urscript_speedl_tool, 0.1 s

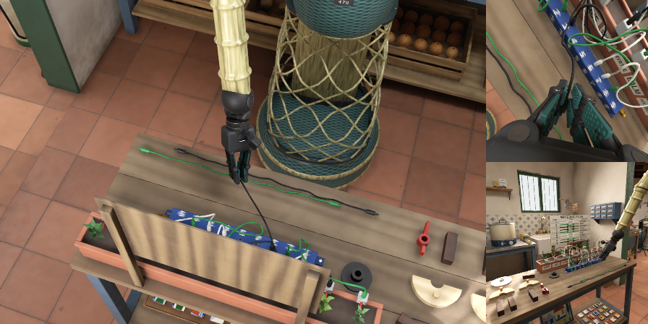R -17 1396 813, 0 87 -49, -92 -19 -35, 11. Base. Camera 2308, 0 85 52, 100 0 0

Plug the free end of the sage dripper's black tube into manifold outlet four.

speedl(in_tool([0.064, -0.087, 0.004, -0.32, 0.56, 0.32]), a=5)
rq_move(242)
set_base([0.000, 0.000, 0.00])
